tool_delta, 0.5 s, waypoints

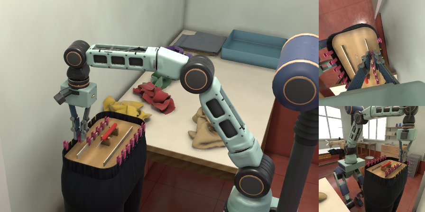R -207 831 1205, -1 100 0, -94 -1 33, 11. Base. Camera 1868, 3 51 86, 100 -6 0

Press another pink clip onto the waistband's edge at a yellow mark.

R500534498500500500489 B500500500
